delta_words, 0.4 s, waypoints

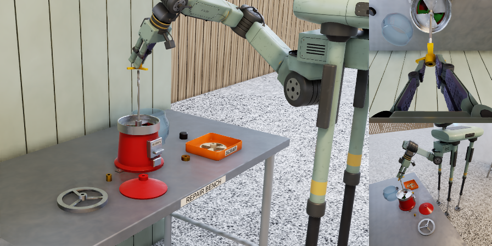R -142 282 1574, -45 82 36, -62 0 -78, 21. Base. Camera 645, 1 30 95, 100 -2 0

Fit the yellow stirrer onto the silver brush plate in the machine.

R down 6 close 21 B500501500
